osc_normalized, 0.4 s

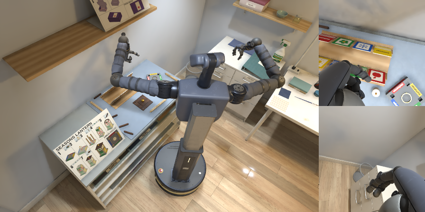R 561 -350 383, 0 0 -100, 92 39 0, 44, tips 16 17 124, 24 76 126, 6 76 125, -10 41 66, -22 39 60. L 516 482 330, 28 -67 -69, 5 -71 71, 54, tips 15 1 124, 15 -94 125, 6 -43 75, -10 -40 66, -21 -39 60. Base. Camera -785 255 1415, 61 0 -79, 5 -100 4

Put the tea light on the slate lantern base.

[0.000, 0.000, 0.000, 0.000, 0.000, 0.000, 0.08, 0.000, 0.000, 0.000, 0.000, 0.000, 0.000, 0.000, 0.000, 0.000, 0.000, 0.000, 0.000, 0.000, 0.000, 0.000, -0.008, 0.004, 0.001, 0.000, 0.000, 0.000, -0.12, 0.000, 0.000, 0.000, 0.000, 0.000, 0.000, 0.000, 0.000, 0.000, 0.000, 0.000, 0.000, 0.000, 0.000, 0.000, 0.001, 0.000, 0.093]
